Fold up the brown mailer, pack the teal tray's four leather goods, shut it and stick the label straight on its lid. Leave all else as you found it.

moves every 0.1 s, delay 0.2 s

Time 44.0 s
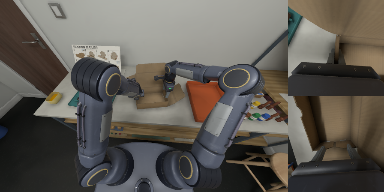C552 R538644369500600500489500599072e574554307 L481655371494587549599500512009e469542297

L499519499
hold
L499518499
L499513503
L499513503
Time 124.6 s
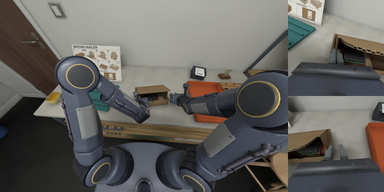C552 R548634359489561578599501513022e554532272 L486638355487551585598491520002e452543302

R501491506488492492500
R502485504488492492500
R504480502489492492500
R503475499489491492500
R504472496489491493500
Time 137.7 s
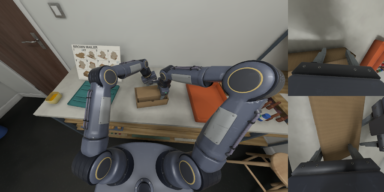C552 R527640365496598520484479596080e565543295 L517649392542591503589458516064e454569327

R501505490477500497500 L499500503
R500509493480500497500 L499500506
R500513494481500497500 L499500505
R501516493481500496500
R501517493483499497505
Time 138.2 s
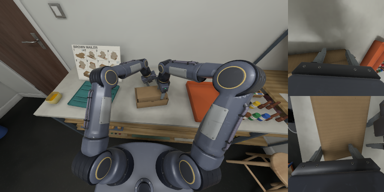C552 R527638364499600499485501599083e563547302 L517648394542591504589458516064e454570328

R501517491
L500499500
hold
hold
hold
hold
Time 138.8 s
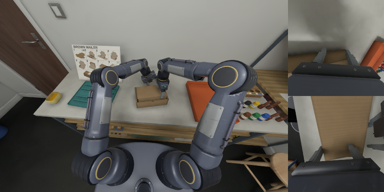C552 R527638364500600494485506599084e562549306 L517649395542591504589458516064e455570329

hold
L499499501
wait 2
L500500500
hold
R501516491488500498510
R501510491495500499505
R500503491502501500500
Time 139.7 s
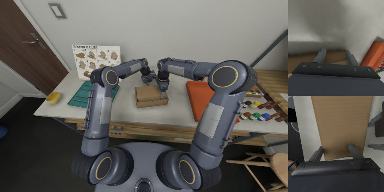C552 R527638364500600494485506599084e562549306 L517648395542591504589458516064e455571329

R500497491502501500500
R500492492499501500500
hold
hold
hold
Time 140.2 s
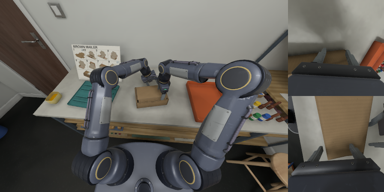C552 R527637361499600500486500599089e564545300 L517648394542591503589458516064e455570328

hold
hold
R500504498498500499500
R500508497496500499500
R500510497496500499500
R500509498495500500500
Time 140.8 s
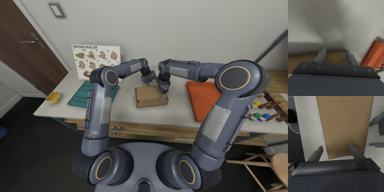C552 R527638361500600498486502599089e563546300 L517648394542591504589458516064e455570328

R500509499493500499500
R499508499492500499500
hold
R500504499497500500500
hold
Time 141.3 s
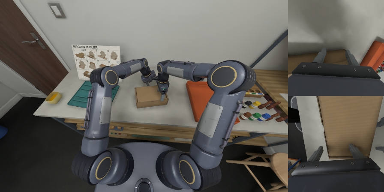C552 R527641360502599488486512598088e562549306 L517648394542591504589458516064e455570328

hold
R505482500502501499500 L493478498501502500500
R513462501506504499500 L484457497503505500500
R528454502513508498500 L468453494507512500500
R543462504519512498460 L454467492510518500500
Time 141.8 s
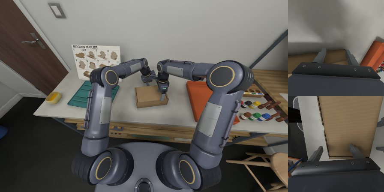C552 R528639360502599487487513598089e562549305 L516646394542591503590458515064e454569327

R551472511522513498460 L445477492511521500500
R555477517521513497460 L442479492511521501500
R552483523516510498500 L444481491511521501500
R551487529513507498465 L446481491512522501526
R552490533511506498500 L452483488513524501500
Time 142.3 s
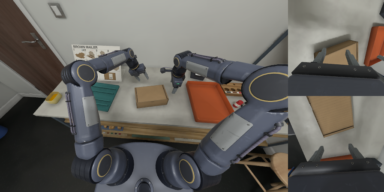C552 R549621365506598518506482598076e571539285 L493629391543590506589459481064e436558318

R549492532510506498500 L467488483514526501500
R551492533510506499500 L485495478515528501500e476494482
R551491533510506499500 L502500475515529501500
R552490534510506499500 L515505472515529501500
R551491534510506498500 L521506471516528500500
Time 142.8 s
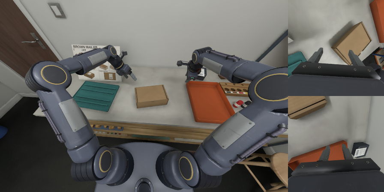C552 R575616382511593536517463591041e576541285 L473622384545589509571471436090e420552307

R550491533511506498500 L522507471515528500500
R549493533511505499500 L521507472515527501500
R548500534509505499500 L518506476512523501500
R544511534507504499500 L514504482509517500500
R535526533505503499500 L507502491505509500500
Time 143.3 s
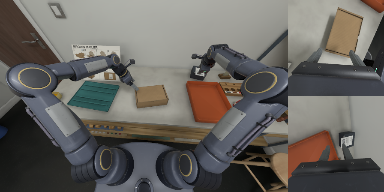C552 R601612400517585550525447581041e581547294 L483625370548587509530494405090e416550301

R526537529
R517535522
R511526516
R505513508
R500505502
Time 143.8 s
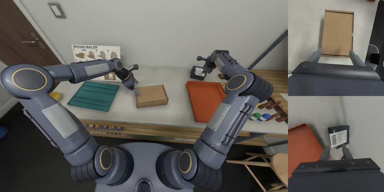C552 R619625416520581555528442576041e587564308 L486627365549587509514503401090e415549299

hold
R499499499
hold
hold
R502512502501499500500
R504524505
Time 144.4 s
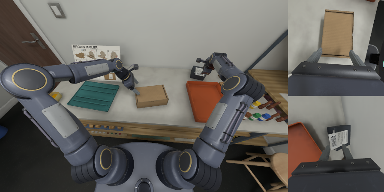C552 R620629418520581555528441576041e588567311 L486627365549587509514502401090e415549299

R504531506500499500500
R502526507
R502518508
R503509510
R503499510
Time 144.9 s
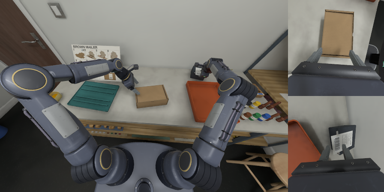C552 R622640421519581556527441576041e589574314 L486627365549587509514502401090e415549299

R502492506
R500488502
R500488499
R500492499
R500496499
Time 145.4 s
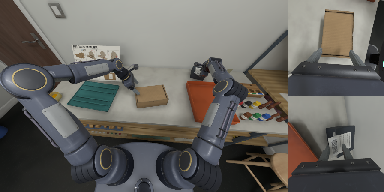C552 R623640425519581556527441576041e589579318 L486627365549587509514502401090e415549299

R499499499
R499499499500500500460
hold
hold
hold
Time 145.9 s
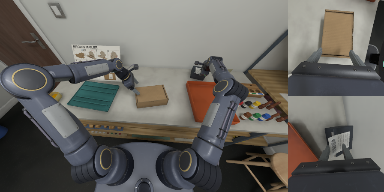C552 R623638425519581556527441576041e589579318 L486627365549587509514502401090e415549299

R500499499
hold
hold
hold
hold
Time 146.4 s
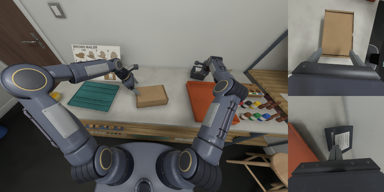C552 R623638425519581556527441576000e589579318 L486627365549587509514502401090e415549299

hold
R495477490 L507506508500500500460
R490455482 L514512518500500500460
R482443475 L516513519500500500460
R475451473 L510510513500500500500
R469457470501498500500 L505505506
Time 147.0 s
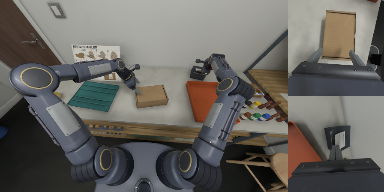C552 R622630422520580556527441576000e588571314 L489629369549587509514502401090e417552304

R463465467503496500500 L502501502500500499460
R457479466505494500500 L500498500501500500461
R452490467506492499500
R449498467507490499500 L500499499500500500500
R448500467508489500500
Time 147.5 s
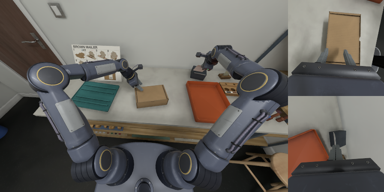C552 R605610406517578560523437575000e583549295 L492632373549587509514502401050e419554309

R449500467508489500500 L499500499
R447500466508489499500
R447500465508489499500
R450501467508490500500 L500499499
R463501475506492500500
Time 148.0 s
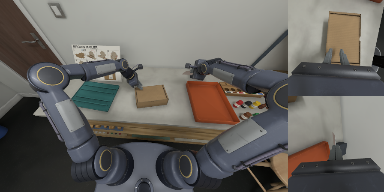C552 R579610389506568573508427568000e578538275 L492632373549587509514502401024e419554309

R475500484504495500500
R483500489502497500500
R483501489502497500500
R484500489503497499500
R484500489503497499500e490496494
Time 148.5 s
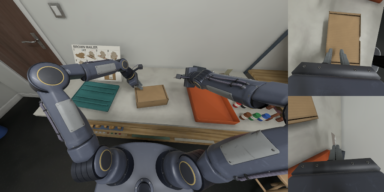C552 R562610378497561579500421561000e574534265 L492632373549587509514502401024e419554309

R483501488502497500500e495497495
R480502487502496500500
R478501487503496500500
R477501488504497500500
R476501487503497500500
